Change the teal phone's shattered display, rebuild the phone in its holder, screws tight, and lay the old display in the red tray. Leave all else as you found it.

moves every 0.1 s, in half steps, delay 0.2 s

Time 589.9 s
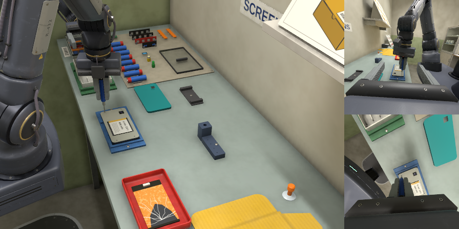C535 R452643470500600500599500485012e445530414 L440618507538500407407500462094e378552548

R499506496500616500500
R499506496500616500500
R499506496500616500500
R499506496500616500500
R499506496500618500500
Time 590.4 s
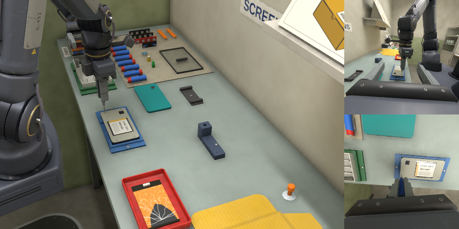C535 R452643470500600500533500406012e438528417 L440618508538500407407500462094e378552548

R499506496500618500500
R499506496500616500500
R499506496500616500500
R499506496502620499500
R499506496502616499500
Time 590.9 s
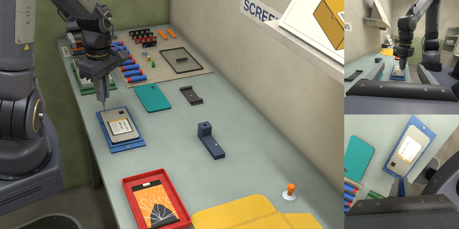C535 R452643470500600500431500427012e430527421 L440618508538500407407500462094e378552548

R499506496500616500500
R499506498500610500500
R499506498500568500500
R499506498500526500500
hold
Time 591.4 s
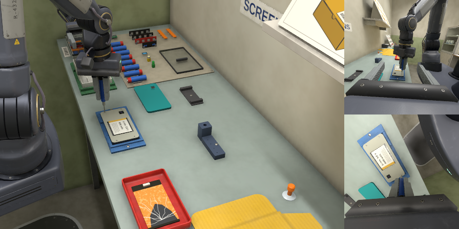C535 R451643470500600500401500512012e420527426 L440618508538500407407500462094e378552548

hold
R499502496
R499496496
R499490496
R501480497500498500500
R509470495500478500500
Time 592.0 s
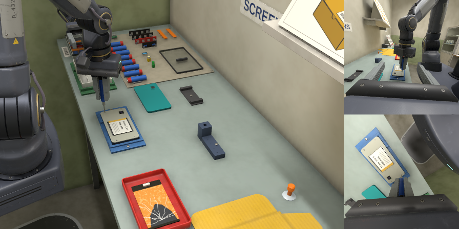C535 R451642470500600500401500514012e420527425 L440618508538500407407500462094e378552548

R520464490500454500500
R546466485500434500500
R572472475500422500500
R589482471500420500500
R595492468502420499500
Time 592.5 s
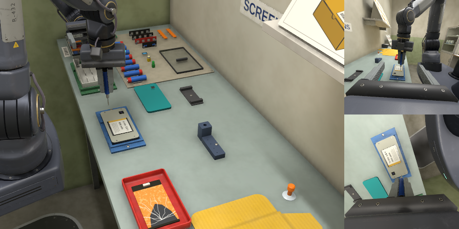C535 R459634467500600500403500475012e428526415 L440618508538500407407500462094e378552548

R599496467502418499500
R597496468499420498500
R599494467499418498500
R597496468500420500500
R599496467500420500500
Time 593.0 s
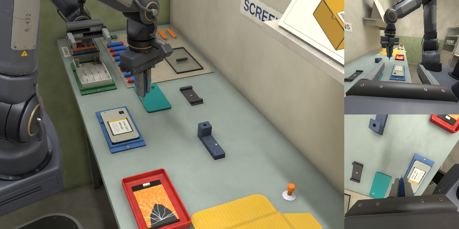C535 R486632459500600500448500415012e442529413 L440618508538500407407500462094e378552548

R597498468501422497500
R597502468501426497500
R589508471499436498500
R569510478500452500500
R546506485500468500500
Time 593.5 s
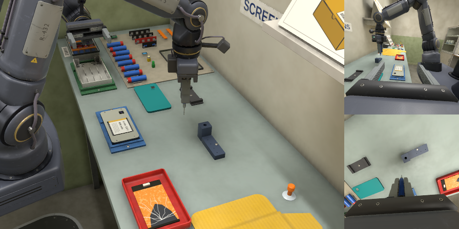C535 R513632451500600500517500401012e457536414 L440618507538500407407500462094e378552548

R522502492499484498500
R505500496
hold
hold
hold
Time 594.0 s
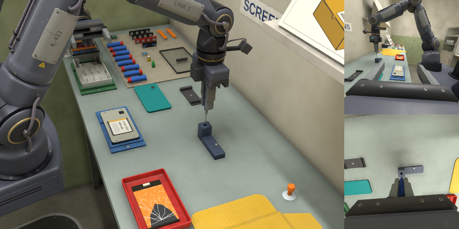C535 R522634448500600500537500407012e461538414 L440618507538500407407500462094e378552548

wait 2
R497508499
R498520501
R498530501500498500500
R497532499
R497534499502500499500
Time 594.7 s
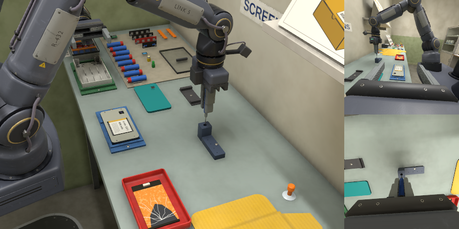C535 R522638448500600500537500407012e463539416 L440618507538500407407500462094e378552548

R497534499
R499528498
R499520498
hold
hold
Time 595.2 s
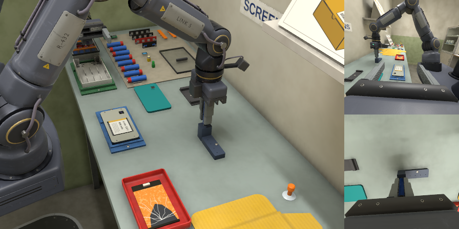C535 R522646448500600500537500407012e466542418 L440618507538500407407500462094e378552548

hold
hold
R497498499500500500524
hold
hold
R499500498
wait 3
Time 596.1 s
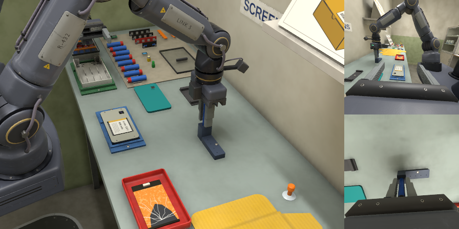C535 R522647448500600500537500407035e466542418 L440618507538500407407500462094e378552548

hold
R497496499
R497482499
R499464498
R499446498
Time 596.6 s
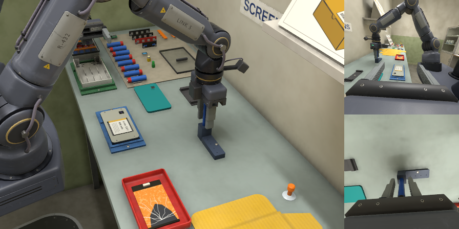C535 R522645448500600500537500407036e465541417 L440618507538500407407500462094e378552548

R499430498
R497424499
R496426501500498500500
R489442511500488500500
R476462528500474500508
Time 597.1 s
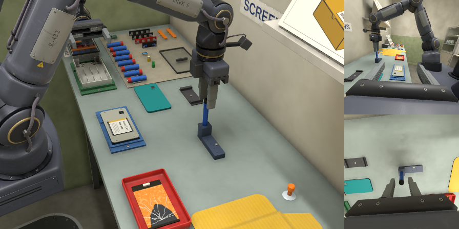C535 R522627448500600500538500407036e459537412 L440618507538500407407500462094e378552548

R458480552500450500500
R440494574498426501523
R432500586500414500500
R430500586500414500524e491500527
R429498584500414500500
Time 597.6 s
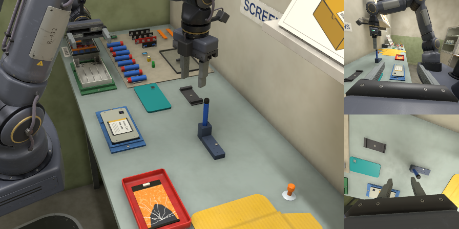C535 R510622464500600500580500439059e456535414 L440618508538500407407500462094e378552548

R432500581500416500514
R436516580500420500500
R440536574500428500500
R450566560503446501500
R468588540502466499500
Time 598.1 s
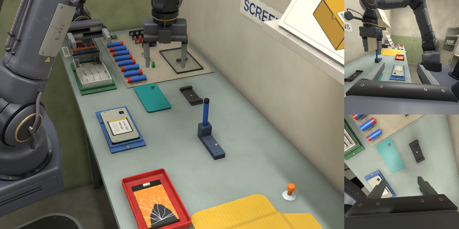C535 R491626487500600499599500513087e456537424 L440618508538500407407500462094e378552547

R476598528500478500500
R481594522500484500500
R484572515502488499500
R488544509502492499500
R493522505
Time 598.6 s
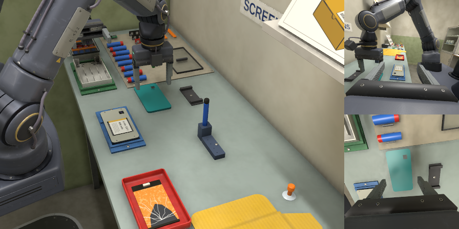C535 R485650495500600500593500536087e461545436 L440618508538500407407500462094e378552547

hold
R501498497
hold
hold
hold
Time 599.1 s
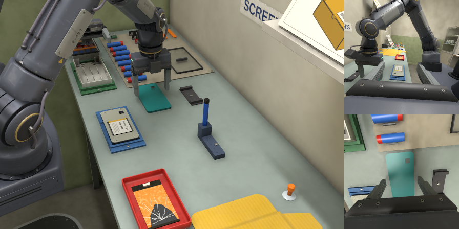C535 R484653496500600500593500537087e462546438 L440618508538500407407500462094e378552547

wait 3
R497512499
R497524499
R499526498
R500520500
R499510498
hold
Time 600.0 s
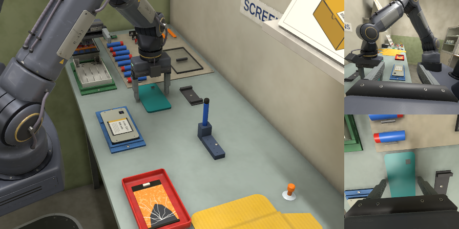C535 R484658496500600500593500537087e463549440 L440618508538500407407500462094e378552547

hold
R499498498500500500460
R499498498500500500460
R499500498500500500460
hold
R499498498500500500460
R499498498500500500490
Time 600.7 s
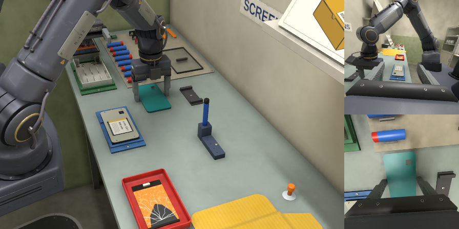C535 R484659496500600500593500537078e463549440 L440618508538500407407500462094e378552547

R499498498500500500490
R499498498500500500490
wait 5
R499490498
R499480496
R492470484
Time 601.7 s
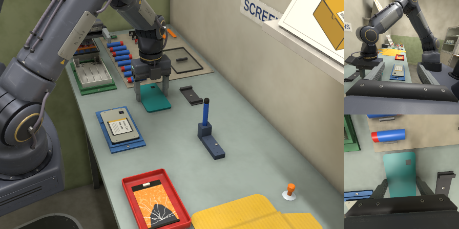C535 R484658496500600500593500537076e463549440 L440618508538500407407500462094e378552547

R481466467
R467472440
R454484413
R449494399
R449498399
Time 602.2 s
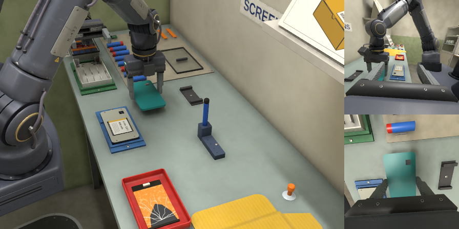C535 R477651484501600500593500537076e458540428 L440618508538500407407500462094e378552547

R449500399
R453502409
R462502429
R475500452
R488500475
